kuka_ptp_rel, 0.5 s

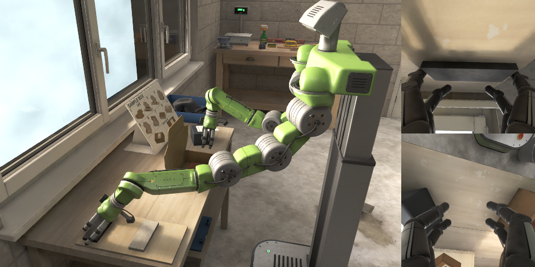R joints 7 -19 80 54 57 -137 -58, 518 -223 62, 14 8 -99, -26 97 4, 69, tips 19 -43 147, 18 42 146, -18 43 147, -18 -43 147. L joints 25 41 21 29 37 -65 -104, 774 437 28, 65 -1 -76, 1 100 0, 126, tips 18 84 141, 18 -83 142, -18 -41 147, -18 43 147. Torso joints 598. Base. Camera 190 1238 822, 22 -88 -43, -97 -24 0

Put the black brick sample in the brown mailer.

R: PTP_REL {A1 -0.04, A2 0.12, A3 -0.06, A4 -0.09, A5 -0.03, A6 0.01, A7 0.02}
R: GRIP(69.5)
L: PTP_REL {A1 0.00, A2 0.22, A3 -0.20, A4 -0.16, A5 -0.02, A6 0.13, A7 -0.08}
L: GRIP(121.6)
L: SET_thumb({thumb_x 0.2, thumb_y -32.9, thumb_z 8.7})
L: SET_index({index_x 0.0, index_y 31.0, index_z 10.1})
L: SET_middle({middle_x 0.0, middle_y 21.4, middle_z -5.1})
L: SET_ring({ring_x 0.0, ring_y -21.8, ring_z -4.1})
